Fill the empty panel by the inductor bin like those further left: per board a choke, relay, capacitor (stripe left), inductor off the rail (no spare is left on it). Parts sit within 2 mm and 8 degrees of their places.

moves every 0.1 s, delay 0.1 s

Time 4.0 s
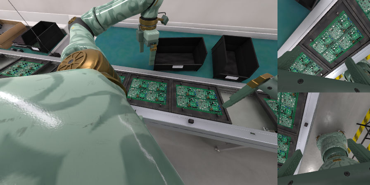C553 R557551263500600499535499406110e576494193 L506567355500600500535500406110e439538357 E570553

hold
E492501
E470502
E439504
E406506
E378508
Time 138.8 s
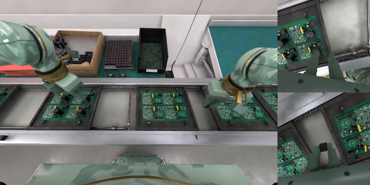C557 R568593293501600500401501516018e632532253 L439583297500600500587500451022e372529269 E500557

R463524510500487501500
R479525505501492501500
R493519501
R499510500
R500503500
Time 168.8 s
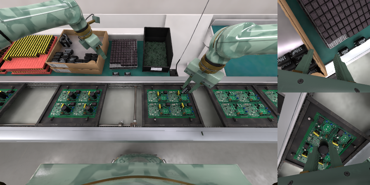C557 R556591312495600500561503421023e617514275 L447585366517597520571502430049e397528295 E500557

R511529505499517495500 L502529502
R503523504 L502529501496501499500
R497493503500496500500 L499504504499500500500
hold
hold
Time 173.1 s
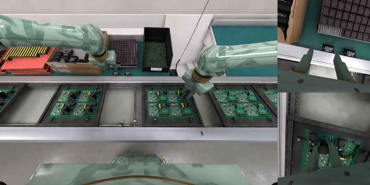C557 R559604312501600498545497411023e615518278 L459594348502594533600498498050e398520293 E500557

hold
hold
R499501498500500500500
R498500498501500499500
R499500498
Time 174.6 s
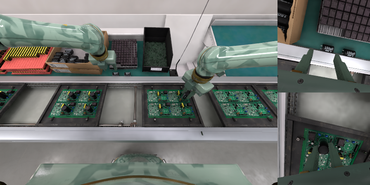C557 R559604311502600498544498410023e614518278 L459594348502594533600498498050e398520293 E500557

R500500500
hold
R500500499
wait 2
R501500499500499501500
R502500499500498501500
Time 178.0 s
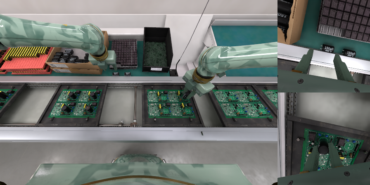C557 R559604311500600499543499410023e616518278 L459594348502594533600498498050e398520293 E500557

R500500500
R501500500
hold
R501500499
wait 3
R500502499
R500504499
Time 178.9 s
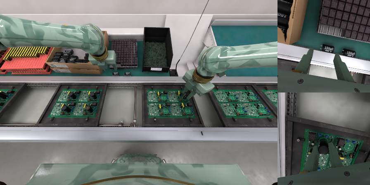C557 R559604311501600499543498410023e615518278 L459594348502594533600498498050e398520293 E500557

R500505499
R500507499
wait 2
R500504499
R500501499
hold
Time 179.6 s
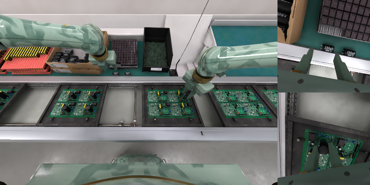C557 R559604311501600499543499410023e615518278 L459594348502594533600498498050e398520293 E500557

R500500499
hold
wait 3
R500501499500499500500
hold
R501501499500499500500
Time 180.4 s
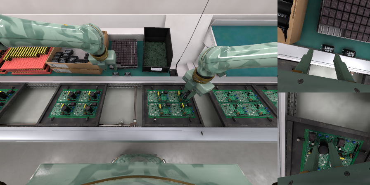C557 R559604311501600499544498410023e615518278 L459594348502594533600498498050e398520293 E500557

hold
R502501499
hold
R501501499
hold
R501501500
hold
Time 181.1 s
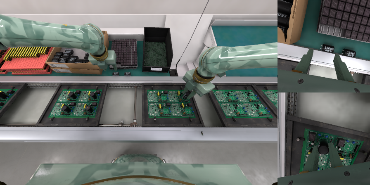C557 R560604311501600499544499410023e616518277 L459594348502594533600498498050e398520293 E500557

R501501501
hold
R502501500
R501501499
hold
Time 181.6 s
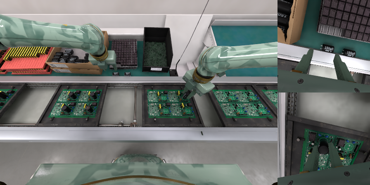C557 R560604311500600499544499410023e616518277 L459594348502594533600498498050e398520293 E500557

hold
R500500499500498499500
R500500499500497500500
hold
R501500500499499500500
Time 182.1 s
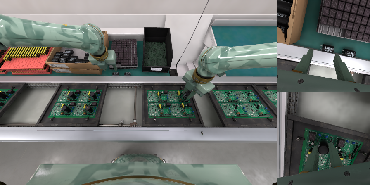C557 R559604311501600499546499411023e616518277 L459594348502594533600498498050e398520293 E500557

hold
hold
R501500499
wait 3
R500500499
R499500500
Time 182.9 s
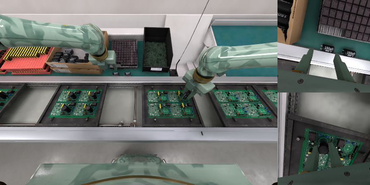C557 R560604311500600498547498412023e616519277 L459594348502594533600498498050e398520293 E500557

R500500500
hold
hold
R501500499
hold
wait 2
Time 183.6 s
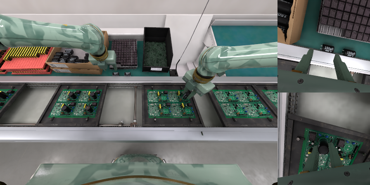C557 R559604311501600498547498412023e616519277 L459594348502594533600498498050e398520293 E500557

R500501499
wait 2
R500501500500504500500
R501500501500507500500
R501500500500505500500
hold
R501500499
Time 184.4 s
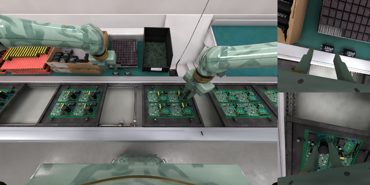C557 R560604311500600498541498409023e616518277 L459594348502594533600498498050e398520293 E500557

R501500498
hold
R500500499
R500500500
R501500500
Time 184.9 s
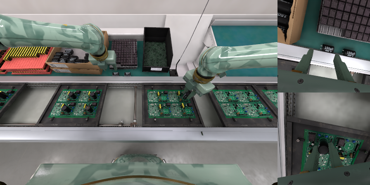C557 R560604311501600498541498409023e616518277 L459594348502594533600498498050e398520293 E500557

hold
R502500501
R502500500
hold
R500500499
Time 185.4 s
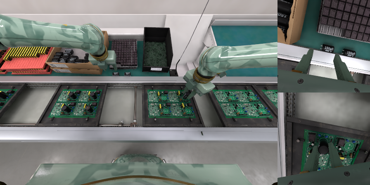C557 R560604311500600498541498409023e616518277 L459594348502594533600498498050e398520293 E500557

hold
hold
R500502500
R500504500
R500505500
R500507499
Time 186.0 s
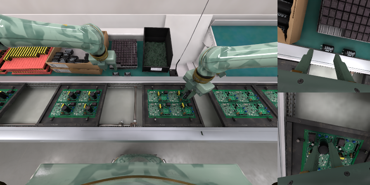C557 R560604312501600498541498409023e616518278 L459594348502594533600498498050e398520293 E500557

hold
hold
hold
R500507500
R500508500
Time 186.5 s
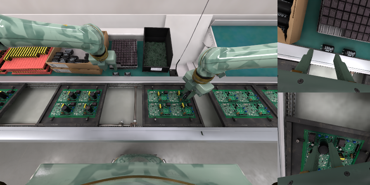C557 R560605312501600498541498409023e615519278 L459594348502594533600498498050e398520293 E500557

R500507500
hold
hold
R500503499
R500500499500500500510
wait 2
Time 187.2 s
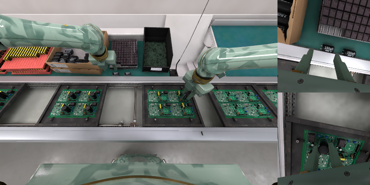C557 R560605311501600498541498409025e615519278 L459594348502594533600498498050e398520293 E500557

R500499500
hold
hold
hold
R500491499 L503507501501499500503
R499482499500498501504 L506514502
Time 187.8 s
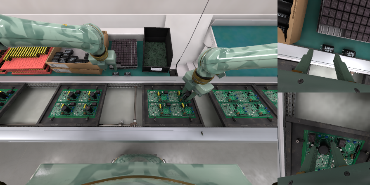C557 R560604311501600498541498409033e615519278 L459594348502594534600498499050e398520293 E500557

R497477497500486505500 L509522504
R494477494500473509500 L510527506
R492481492500465513500 L506523506500500500503
R490485491501460514500 L502515504500500500503
R490486490503458515500 L500508502
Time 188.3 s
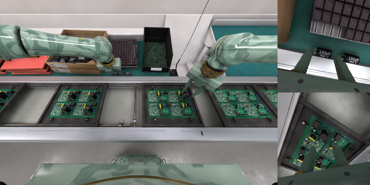C557 R557593309486599496575508434037e621519271 L463606351502594534600498499053e403527297 E500557

R490486491505459516500 L500502500501500500478
R490486491507458517500
R490486490509459517500e508508488 L500499500500500500500
R490486490511461518500
R490485490513461519500
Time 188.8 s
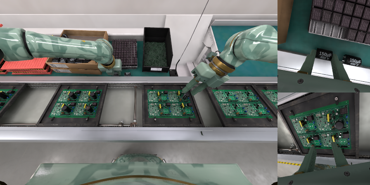C557 R551586304463592488592538506037e626526264 L463608352502594534600498499037e404529297 E500557

R491486491515462520500 L499500499500500500492
R491485492517464520500
R490484491520465520500 L500499499
R490485490521466520500
R491486491521469520500
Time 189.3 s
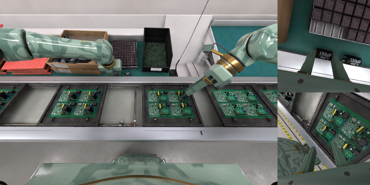C557 R546578299441578482546552572037e630532258 L463608352502594534600498499037e404529297 E500557

R492487492520473519500
R494489493515480515500
R497493496509487509500
R499497498505493504500
R499499499
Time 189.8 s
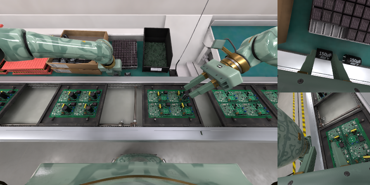C557 R543573296429566476501535594037e631535256 L463608352502594534600498499037e404529297 E500557

hold
hold
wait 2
R493500501 L500492497
R485500504 L499482494
R471499508e489496525 L499467493
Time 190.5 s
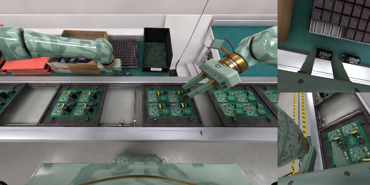C557 R541573297429566476500534594037e631535257 L463606351502594534600498499037e404528297 E500557

R459499511e482495536 L500453493
R454499513e476496540 L503444491498500498500
R455499512e475498537 L509443485495500495500
R466499508e479498527 L525460469488500486500
R479500505 L540482453480501477500
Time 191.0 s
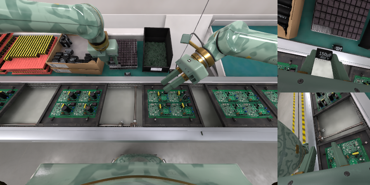C557 R518573303430567475500534594037e618533277 L468579342511596526599488500037e399513292 E500557

R490500503 L547492446477501472500
L548495443476500471500
L548494443475500471500
L548494445476501471500
L546500452480501475500e500532505
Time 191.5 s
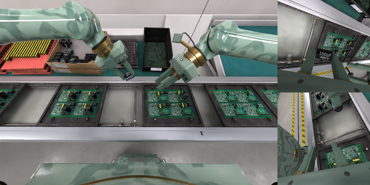C557 R515573304429567476500534594037e617533279 L490576315554584490584447513037e395522291 E500557

L541506462485500481500
L530510476491500490500
L518510488497500496500
L508506495
hold
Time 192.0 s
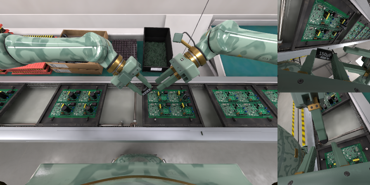C557 R515572303429566476500534594037e617533279 L507579301571566475570433524037e398534294 E500557

L501500499
hold
R499500499
R494502499
R489505498
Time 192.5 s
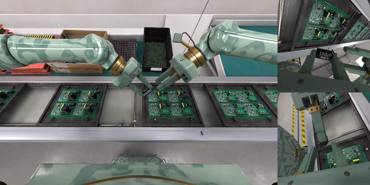C557 R515573303429566476500534594037e617533279 L507579301571566475570433524037e398534294 E500557

R487509497500501499500
R486511496
R488511496
R490508496
R495504497
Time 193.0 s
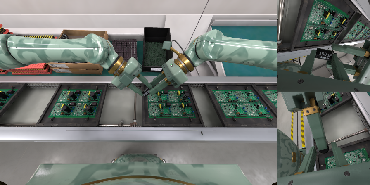C557 R508578302430567476501534594037e612535284 L507579301571566475570433524037e398534294 E500557

hold
hold
R500500500500500500462
hold
hold
hold
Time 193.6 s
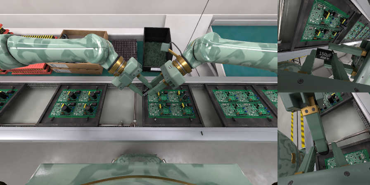C557 R507579302430567476501534594037e612535284 L507579301571566475570433524037e398534294 E500557

hold
hold
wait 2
L499500499500500500510
L499500499500500500509
hold
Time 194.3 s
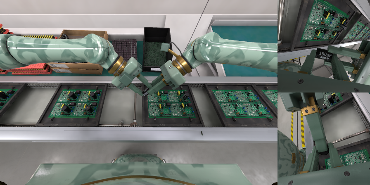C557 R507579301430567476501534594023e612535284 L507579301571566476570433524038e398534294 E500557

hold
R500499499 L498496501
L492491503
L482486510502500503504
L472483522507500509500
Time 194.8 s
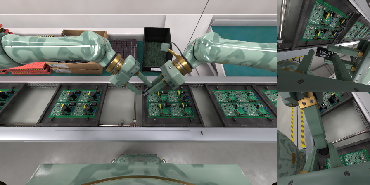C557 R507579301430567476501534594023e612535284 L504577302571566476571433524046e397533293 E500557

R501500500499501498500 L468486537514500517500
R504502502498504495500 L469494550521500526500
R509504504496509490500 L470500559526500532500
R515507505492515483500e495474502 L469500564529500534500
R519509507490520477500 L470505560527499532500
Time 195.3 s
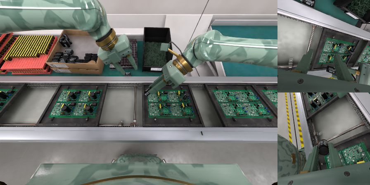C557 R511581303438576480519539590023e611529284 L486574330531595509595469503050e403513294 E500557

R521510509491524474500 L472516556524499529500
R523512510492527473500 L480529543518499522500e529499511
R525511510494529473500 L491538524510500511500
R524509510497530474500 L498536509
R523508509499530475500e471461504 L500527503
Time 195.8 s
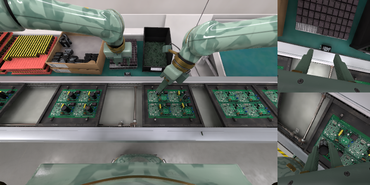C557 R524587309474596492576525559023e602510287 L478589349501594533600499499050e415514299 E500557

R522515508501528478500e469472507 L500517501
R518526506502522483500e476493511
R511530504502514489500e487510513
R505524502
R501513500
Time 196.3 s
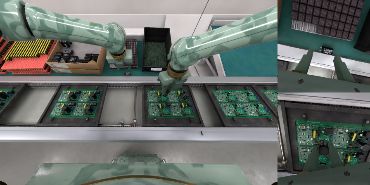C557 R532599312500600499595501530023e592506291 L478593349501594534600499499050e415517300 E500557

R499505498500500500500
hold
hold
hold
hold
R501502499501502500500
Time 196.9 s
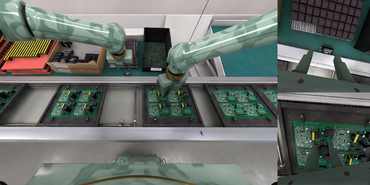C557 R532601312500600499595501530023e591509293 L478594349501594534600499499050e415517300 E500557

R501505498501503499500e502508502
R501506498501503499500e502512503
R501506499e503509502
R500504500500501500500e502504501
Re500503501
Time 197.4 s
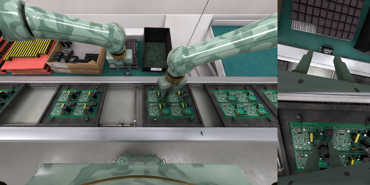C557 R532604311501600500597499526023e592511293 L478593349501594534600499499050e415517300 E500557

L500499500
R500500499
R501500498
hold
R500500499
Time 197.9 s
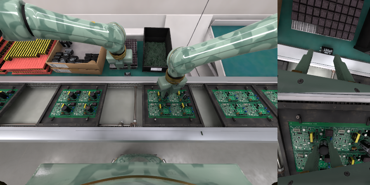C557 R532604311501600500597499526023e592512293 L478593349501594534600499499050e415517300 E500557

R499500499
hold
R500500500
hold
hold
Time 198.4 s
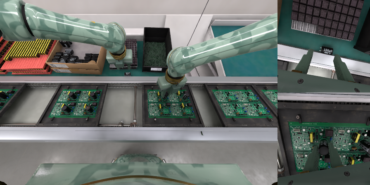C557 R532604311501600500597499526023e592512294 L478593349501594534600499499050e415517300 E500557

hold
R500501500
R500503500
R500505500
R501506500
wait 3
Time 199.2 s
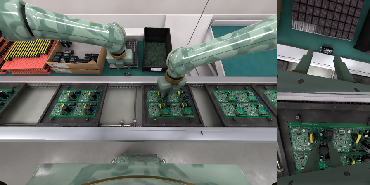C557 R532605312501600500597500526023e592513294 L478593349501594534600499499050e415517300 E500557

R500506500
R501507500
R501506500
R501506499
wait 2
R501503499
R501501499500500500510
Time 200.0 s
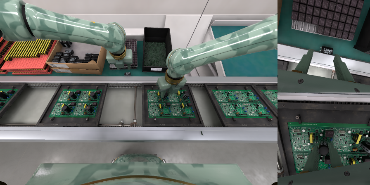C557 R532605312501600500597499526023e592513294 L478593349501594534600499499050e415517300 E500557

R501500499
hold
hold
hold
hold
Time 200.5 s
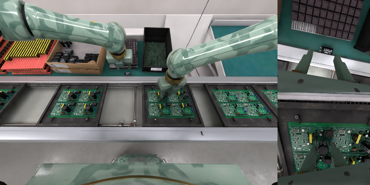C557 R532605311501600500597500526033e592513294 L478593349501594534600499499050e415517300 E500557

R500492500 L503507500500500500503
R500484499500499501504 L506516500
R502477496499492506500 L508524501
R505472491498483512500 L509528502
R508473487498475518500 L506524503
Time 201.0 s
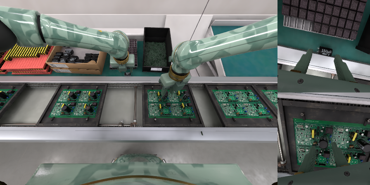C557 R533598310494600498594506534037e596511291 L481601350501594534600499499053e418521301 E500557

R509475485499470522500 L502516503
R510476484501469525500 L500508502
R510476484503470526500 L500502500500500500478
R510476484506470526500
R511476484508471527500
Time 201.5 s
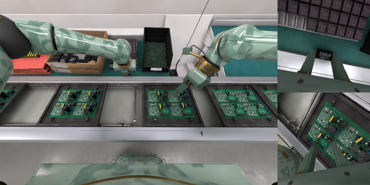C557 R539582302452587485546539580037e624525268 L482608351501594534600499499037e421527303 E500557

R510477485509475526500
R509479487510479524500 L500499500500500500492
R506485491507486517500
R503491494504491510500
R501496497502496505500
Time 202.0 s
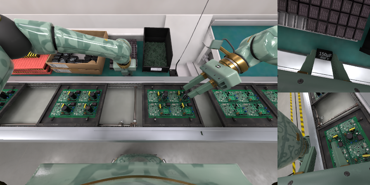C557 R543573296430567476502535594037e631532256 L482607351501594534600499499037e421527303 E500557

hold
R500499499500500500500
hold
R499500500 L500498499
R493500502 L500493497
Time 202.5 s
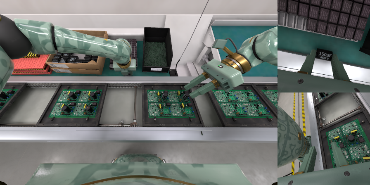C557 R543573296429566476500534594037e631533255 L482607351501594534600499499037e421526303 E500557

R485500504 L499485495
R471500507e488492525 L499471493
R459499510e481493536 L500458492
R453499513e475494541 L501448492
R455499512500500500500 L502447490497499497500
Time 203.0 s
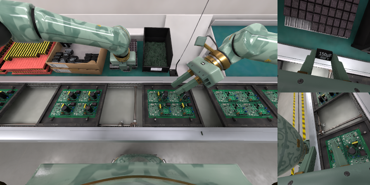C557 R526573300429566476500534594037e623530271 L482590348501594534600499499037e418515300 E500557

R467499508 L511458474489500488500
R479499505 L520475455481500478500
R490499503 L525488445477500472500
L527493440475500469500
L527495440474501469500
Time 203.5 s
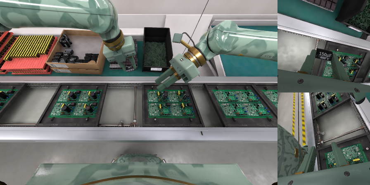C557 R515573303429566476500534594037e616529279 L492576325539592503592461507037e403517295 E500557

L527496442475501470500
L528502451479500475500e484537496
L528508462484500481500e497532501
L523511476491500489500
L515510489
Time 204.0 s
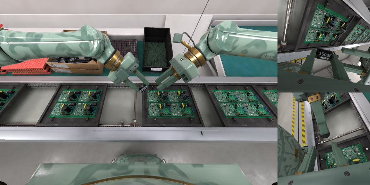C557 R515573303429566476500534594037e616529279 L504578303570568476572434523037e397532294 E500557

L507506495
hold
L500500500
L500500500
hold
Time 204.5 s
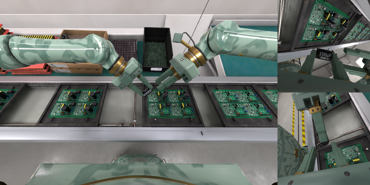C557 R515573303429566476500534594037e616529279 L507580301571566476571434524037e398535295 E500557

hold
R495503499
R490508499
R487511498
R486512496
R487511496
